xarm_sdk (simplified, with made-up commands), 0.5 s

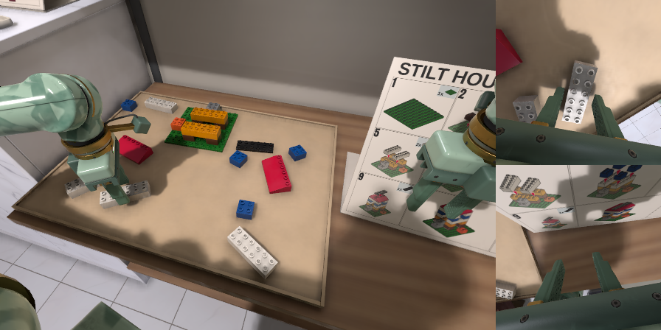R 497 -126 131, 0 0 -100, 23 -97 0, 43. L 339 403 38, 0 -1 -100, -68 -73 0, 43. Base. Head 27 48. Camera 195 36 441, 60 30 -74, 45 -89 0
right.set_servo_cartesian([496.7, -125.6, 130.9, 179.8, 0.3, 13.2])
right.set_gripper_position(335)
left.set_servo_cartesian([338.7, 402.6, 37.8, 179.8, -0.3, -43.2])
left.set_gripper_position(335)
base.move(0.0, 0.0, 0.0)
head.move(27.0, 48.0)

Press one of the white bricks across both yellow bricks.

right.set_servo_cartesian([496.7, -125.7, 130.8, 179.8, 0.3, 13.2])
left.set_servo_cartesian([339.1, 402.6, 28.1, 180.1, -0.4, -43.2])
left.set_gripper_position(158)
base.move(0.0, -0.1, 0.0)
head.move(26.9, 48.1)
